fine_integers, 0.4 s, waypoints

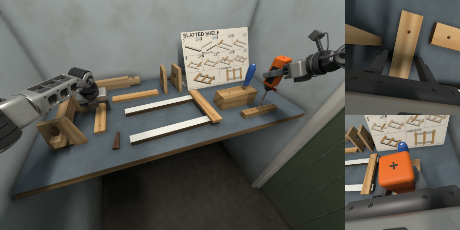R 619 -420 197, 74 34 -58, 42 -91 0, 42. L 666 302 16, 33 9 -94, 26 -97 0, 65. Base. Camera 123 -5 456, 74 -5 -68, -6 -100 0
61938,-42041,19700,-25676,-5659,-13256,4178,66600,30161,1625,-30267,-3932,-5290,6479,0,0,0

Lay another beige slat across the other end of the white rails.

61898,-42032,19796,-25674,-5661,-13262,138,66606,30173,2064,-30268,-3929,-5307,3308,2,-7,-4
